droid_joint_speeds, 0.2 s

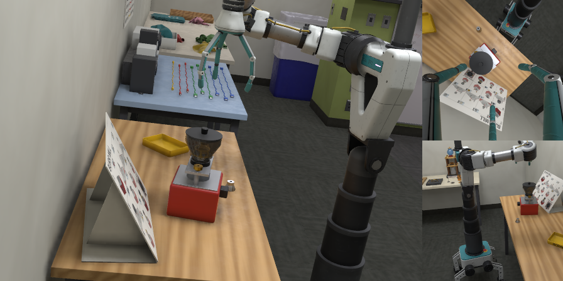R joints 96 24 -67 107 102 -113 -4, 508 -19 430, 0 0 -100, 0 100 0, 139, tips 0 -76 200, 66 38 200, -66 38 200. Torso joints 404. Base. Camera 923 1396 772, -26 -91 -33, -96 23 14

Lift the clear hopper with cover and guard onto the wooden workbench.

[0.01, 0.11, -0.03, 0.04, 0.01, 0.03, -0.07, 0.20, 0.000, 0.000, 0.000, 0.000, 0.000, 0.000, 0.000, 0.000, 0.000, -0.002, 0.000, 0.000, 0.00]
